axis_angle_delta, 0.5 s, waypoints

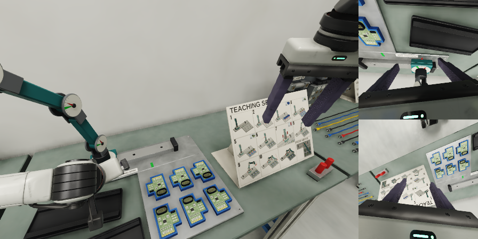R 382 -342 330, 19 -8 -98, 40 92 0, 78. L 524 130 89, 63 8 -77, -28 95 -13, 128. Base. Head -15 34. Camera 156 -22 526, 81 -21 -55, -26 -97 0

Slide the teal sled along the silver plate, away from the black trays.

right position: 0.1 0.0 -0.1; rotation: -0.91 -0.27 -0.32 0.2
left position: 5.3 2.6 -2.3; rotation: 0.64 -0.39 -0.66 13.5
base: 0.0 0.0 0.0
